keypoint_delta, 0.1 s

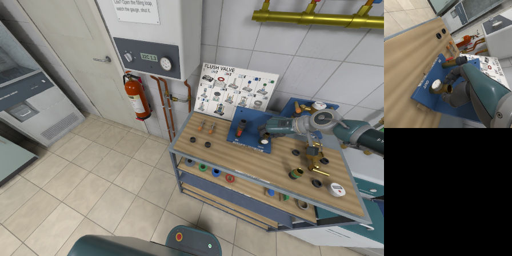R 357 485 377, 12 93 33, -92 -1 38, 23, tips 14 28 124, 23 64 124, 5 69 125, -10 43 56, -22 41 51. Base. Camera 1448, 0 75 66, 100 0 0

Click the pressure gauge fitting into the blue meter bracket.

R503478494505500498496499502t500501500i499500500m500500499r500500500l501499501 B500500500
